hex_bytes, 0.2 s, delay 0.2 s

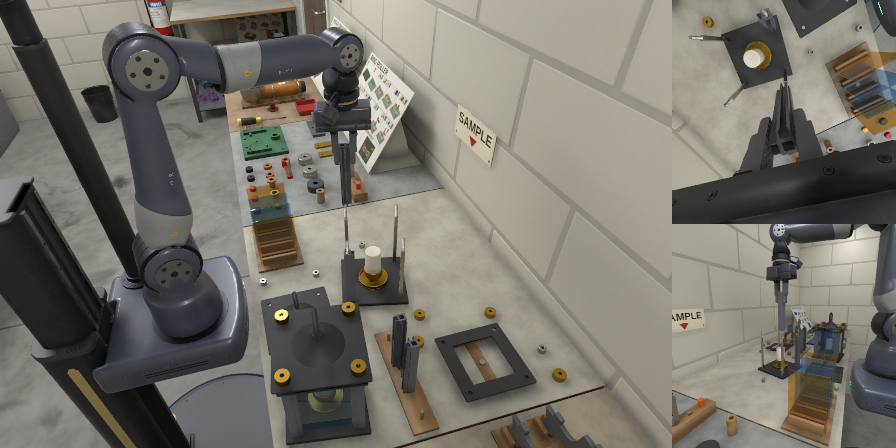R -6 475 811, 0 100 0, -100 0 -2, 23. Base. Camera 1652, -3 63 78, 100 5 0

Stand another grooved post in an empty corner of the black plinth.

805804871800800800FFF800800800
